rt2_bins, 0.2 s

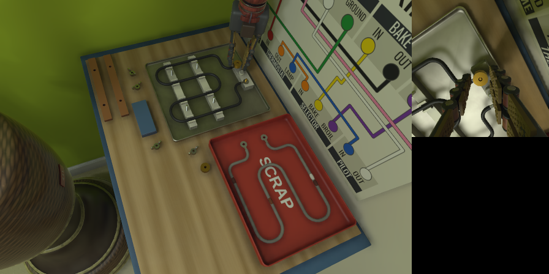R 770 184 64, 0 0 -100, 91 -41 0, 30. Camera 473 -305 651, 19 41 -89, 95 -30 7

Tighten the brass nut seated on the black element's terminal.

0 128 128 130 128 128 209 197
